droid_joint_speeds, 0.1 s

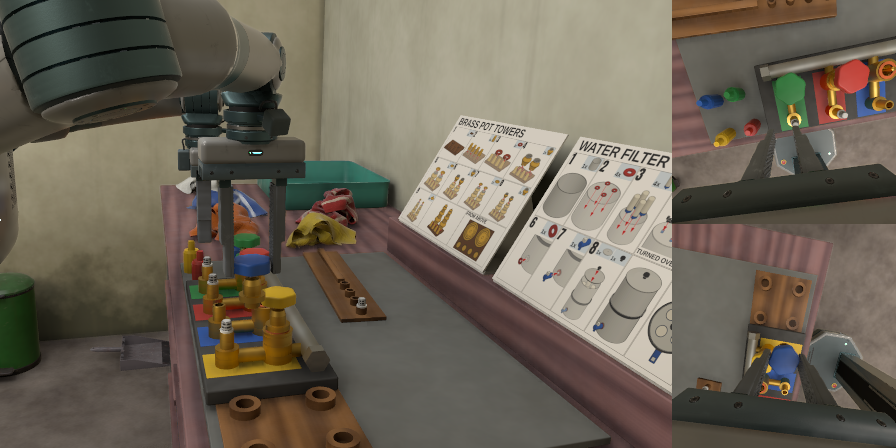R joints 120 56 -108 126 -73 87 -24, 471 -278 1020, 0 0 -100, -100 -3 0, 50. L joints 96 32 -87 129 98 -91 -86, 442 98 961, 0 -1 -100, -5 -100 1, 32. Torso joints 650. Base. Camera 344 -1045 1277, 29 92 -25, 96 -29 4

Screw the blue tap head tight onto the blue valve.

[-0.14, -0.27, 0.30, -0.14, 0.06, 0.09, -1.83, 0.69, -0.09, 0.47, -0.04, 0.15, -0.11, 0.00, -0.33, 0.75, 0.002, 0.000, 0.000, 0.00]
